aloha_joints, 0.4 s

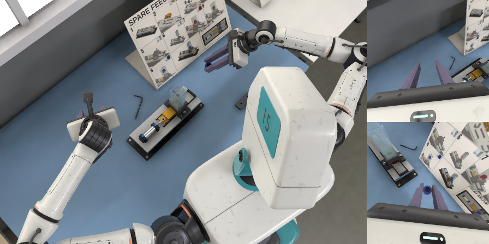R joints 83 68 -88 109 -81 50 -22, 508 -207 90, 34 52 -79, 84 -54 0, 28. L joints 110 70 -93 130 -106 73 54, 493 246 218, 63 -11 -77, -17 -98 0, 51. Torso joints 305. Base. Camera 0 277 1197, 30 -24 -92, -53 -85 4
[1.922, 1.214, -1.623, 2.261, -1.844, 1.270, 0.935, 0.40, 1.450, 1.194, -1.542, 1.905, -1.411, 0.872, -0.379, 0.22, 0.305, 0.000, 0.000, 0.000]

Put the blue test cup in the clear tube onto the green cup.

[1.921, 1.213, -1.623, 2.260, -1.845, 1.269, 0.935, 0.40, 1.544, 1.160, -1.485, 1.982, -1.423, 0.975, -0.221, 0.00, 0.305, 0.000, 0.000, 0.000]
